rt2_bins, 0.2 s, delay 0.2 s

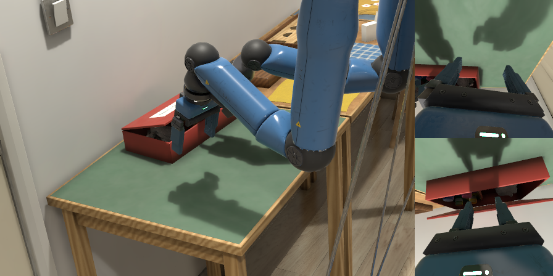R 548 -105 110, 71 -8 -70, 12 99 0, 50. L 478 93 113, 28 -8 -96, 29 96 0, 94. Base. Camera -354 1289 853, 49 -74 -45, -86 -50 -11

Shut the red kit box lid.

0 126 128 113 128 123 128 133 128 128 128 128 128 128 1 128 128 128
